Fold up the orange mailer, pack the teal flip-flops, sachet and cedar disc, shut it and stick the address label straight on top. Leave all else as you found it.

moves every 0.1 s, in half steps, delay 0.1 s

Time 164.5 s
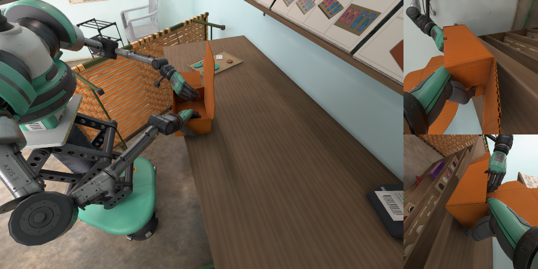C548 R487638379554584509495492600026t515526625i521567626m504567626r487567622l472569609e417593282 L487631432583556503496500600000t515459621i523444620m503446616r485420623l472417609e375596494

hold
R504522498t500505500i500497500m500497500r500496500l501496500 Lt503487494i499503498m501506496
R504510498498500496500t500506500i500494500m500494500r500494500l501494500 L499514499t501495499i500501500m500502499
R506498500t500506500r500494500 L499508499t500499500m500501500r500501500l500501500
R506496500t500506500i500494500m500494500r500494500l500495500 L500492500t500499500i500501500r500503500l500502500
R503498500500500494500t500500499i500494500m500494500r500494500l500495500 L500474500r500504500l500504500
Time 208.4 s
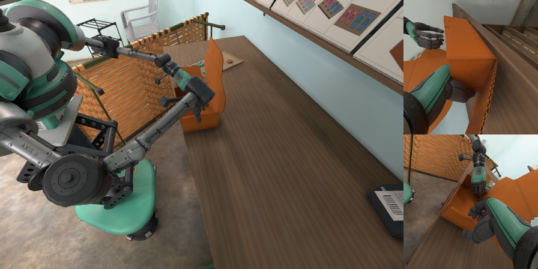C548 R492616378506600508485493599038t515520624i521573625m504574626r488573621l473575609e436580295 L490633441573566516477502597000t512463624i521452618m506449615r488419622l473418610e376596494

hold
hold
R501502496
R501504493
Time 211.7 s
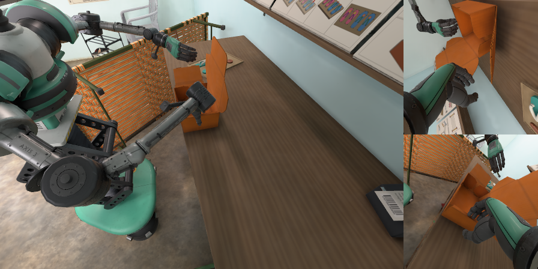C548 R492619378505599510485491599038t515520624i521573626m505574625r488573621l473575609e435580295 L486600474591534522479492597026t515474624i521433625m504433625r488430622l472426609e359571509

Ri500498499 L491516525470506513500e490536491
L489522525461508519500
L487524523455510524500
R501518496i500499500m500500501 L485526519452512527500
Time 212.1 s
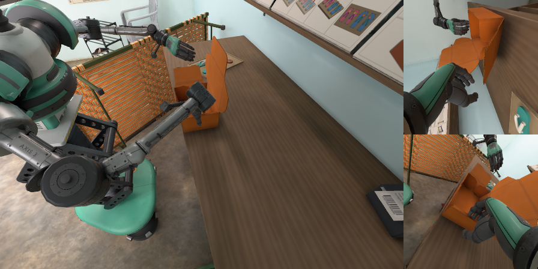C548 R492619378505599510485491599038t515520624i521573625m504573625r488573621l473575609e435581295 L483605478587549507484515598026t515474624i521433625m504433625r488432622l472430609e356577507

L485528514452512529500
Ri500499501 L486528509452510532500
L486526509452510532500
L485526508452510529500
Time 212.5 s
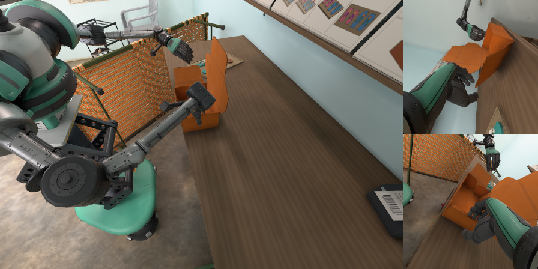C548 R492619378506599510485491599038t515520624i521573625m504573625r488573621l473575609e435580294 L479611480574564479485546588026t515474624i521433625m504433625r488432622l472430609e360583505

Rm500500501 L486524506453510528500e530536479
L488522505451510528500e532546470
L488518505449510527500e535548464
L488516508449510524500e537548458
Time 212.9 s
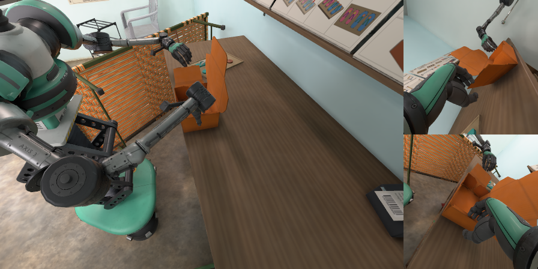C548 R492619378506599510485491599038t515520624i521573625m504573625r488573621l473575609e435580294 L474615481557565449479571567026t515474624i521433625m504433625r488432622l472430609e366591500

L489512509454508521500e536538463
L495508503472504513500
hold
hold
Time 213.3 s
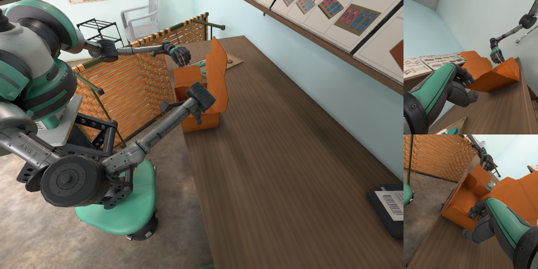C548 R492619378506599510485491599038t515520624i521573625m504573625r488573621l473575609e435580294 L472617482547554430472584547026t515474624i521433625m504433625r488432622l472430609e372599493

L503502500
hold
L503506500t500504500i500496500m500496500r500496500l500496500
Rm501500501 L500528494500502500500t500510500i500490500m500490500r500491500l500491500
L498548487500504500500t500514500i500485500m500486500r500488500l501489500
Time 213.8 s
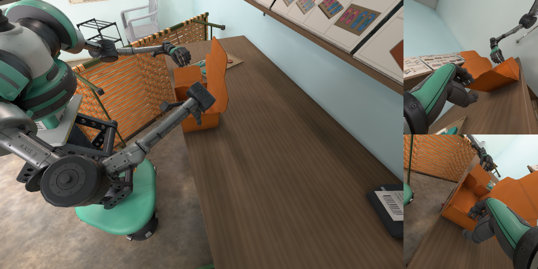C548 R492619378506599510485491599038t515520624i521573625m504573625r488573621l473575609e435580294 L472618482547555431472584547030t515476624i521431625m504431625r488430622l472428609e373599493

L502548480499506499500t500517500i500483500m500483500r500484500l500484500
L506532476499508499500t500518500i500483500m500483500r500484500l500484498
Rm500500501 L507510477497508500500t500518500i500483500m500483500r500482500l500485496
L507492480499510501500t500517499i500486500m500483500r500485499l500488494
